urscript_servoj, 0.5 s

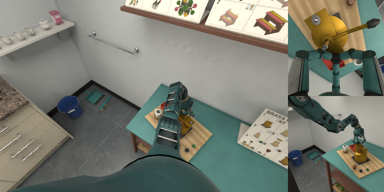R joints -2 42 49 -40 -88 -94, 603 -49 171, -1 0 -100, -11 99 0, 23, tips 0 -20 135, 17 10 135, -17 10 135. Torso joints 829. Base. Camera 101 27 918, 58 22 -78, 35 -93 0
servoj([-0.0416, 0.7313, 0.8537, -0.6970, -1.5410, -1.6369])
rq_move(215)
set_thumb([0.000, -0.020, 0.135])
set_index([0.017, 0.010, 0.135])
set_middle([-0.017, 0.010, 0.135])
set_torso([0.829])
set_base([0.000, 0.000, 0.0000])

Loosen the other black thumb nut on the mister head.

servoj([0.0442, 0.5033, 1.2782, -0.2713, -1.1389, -2.7131])
rq_move(219)
set_thumb([0.000, -0.020, 0.134])
set_index([0.016, 0.009, 0.134])
set_middle([-0.017, 0.010, 0.134])
set_base([0.000, 0.000, 0.0002])
